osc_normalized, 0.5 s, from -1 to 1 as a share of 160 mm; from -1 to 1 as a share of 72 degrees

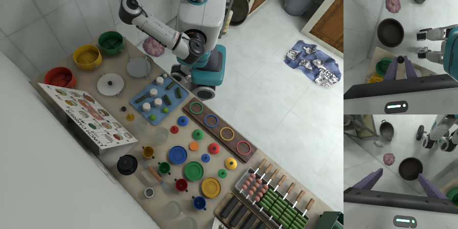R 350 -453 214, 0 0 -100, 0 100 0, 128. L 414 -86 239, 0 0 -100, -100 0 0, 24. Base. Camera 55 900 1045, 4 -41 -91, -98 -17 4

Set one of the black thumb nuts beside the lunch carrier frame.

[0.005, 0.003, 0.001, 0.000, 0.000, 0.000, -1.00, 0.004, 0.004, -0.001, 0.000, 0.000, 0.000, 1.00, 0.042, 0.002, 0.141]
